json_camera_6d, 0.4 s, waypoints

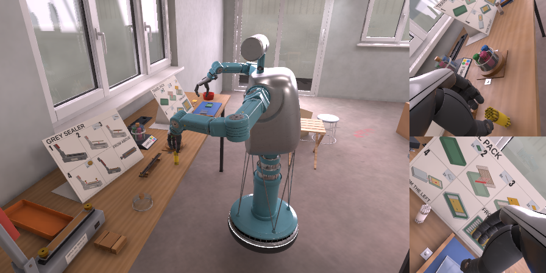R -16 -297 1951, 1 90 43, -98 -7 17, 40, tips 15 19 124, 21 74 125, 5 74 125. L -147 60 1368, 0 90 43, 50 37 -78, 31, tips 15 -24 124, 21 -70 125, 4 -70 125. Base. Camera 741, -1 -90 -43
{"right": {"position": [-0.016, -0.297, 1.951], "rotation": [-0.181, 0.426, -0.886, -0.983, -0.073, 0.166], "gripper": 0.040, "thumb": [0.015, 0.019, 0.124], "index": [0.021, 0.074, 0.125], "middle": [0.005, 0.074, 0.125]}, "left": {"position": [-0.147, 0.060, 1.368], "rotation": [0.867, -0.217, 0.448, 0.498, 0.374, -0.782], "gripper": 0.031, "thumb": [0.015, -0.024, 0.124], "index": [0.021, -0.070, 0.125], "middle": [0.004, -0.070, 0.125]}, "base": [0.000, 0.000, 0.000]}

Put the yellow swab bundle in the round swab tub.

{"right": {"position": [-0.017, -0.297, 1.951], "rotation": [-0.181, 0.427, -0.886, -0.983, -0.074, 0.166], "gripper": 0.040, "thumb": [0.015, 0.020, 0.124], "index": [0.021, 0.074, 0.125], "middle": [0.005, 0.074, 0.125]}, "left": {"position": [-0.145, 0.079, 1.383], "rotation": [0.867, -0.218, 0.448, 0.498, 0.375, -0.782], "gripper": 0.023, "thumb": [0.015, -0.027, 0.124], "index": [0.021, -0.067, 0.125], "middle": [0.004, -0.066, 0.125]}, "base": [0.000, 0.000, 0.000]}
